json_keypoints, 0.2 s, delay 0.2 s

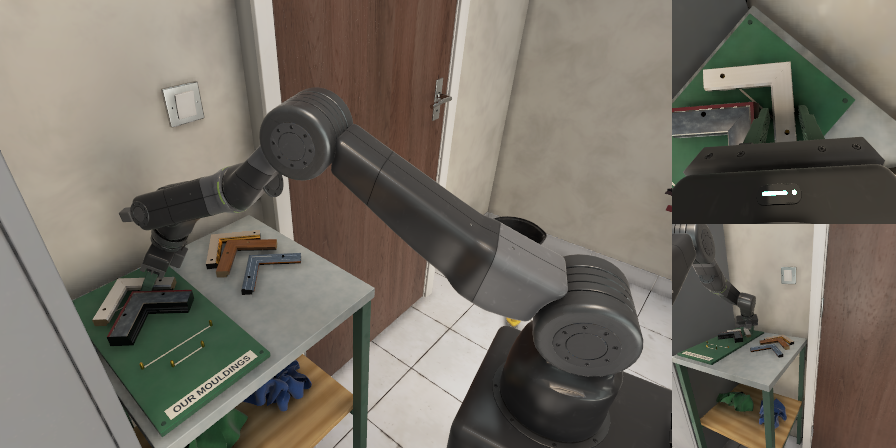R 838 161 29, 40 29 -87, 59 -81 0, 42. Base. Camera 89 518 633, 48 -69 -54, -82 -57 -2
{"arm": {"points": [789.7, 126.1, 133.1, 819.8, 186.2, 29.0, 855.9, 136.2, 28.8]}, "base": [0.0, 0.0, 0.000]}

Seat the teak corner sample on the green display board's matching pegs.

{"arm": {"points": [787.3, 125.4, 136.2, 817.6, 185.5, 32.2, 853.7, 135.5, 32.1]}, "base": [-0.1, -0.2, 0.000]}
